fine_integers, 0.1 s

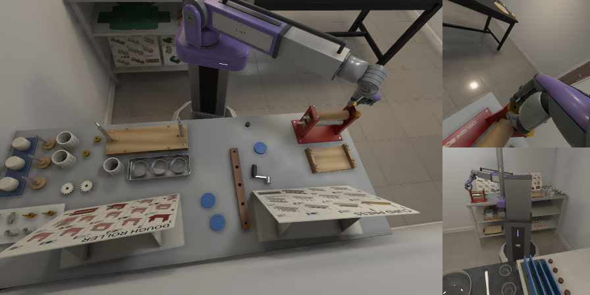R 262 688 1036, 0 -1 -100, -58 81 -1, 18, tips 16 30 122, 24 63 123, 6 63 122, -8 31 76, -18 32 68. Base. Camera 903 176 1705, -44 -1 -90, -16 98 7
26205,68825,103624,9589,-29898,98,1786,1593,2999,12155,2369,6292,12260,577,6278,12183,-814,3084,7601,-1769,3151,6815,0,0,0

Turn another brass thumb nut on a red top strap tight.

26178,68986,103622,4121,-31203,108,191,1886,6096,10705,2166,4840,11809,551,5071,11617,-815,2988,7211,-1569,3106,6418,2,6,-1
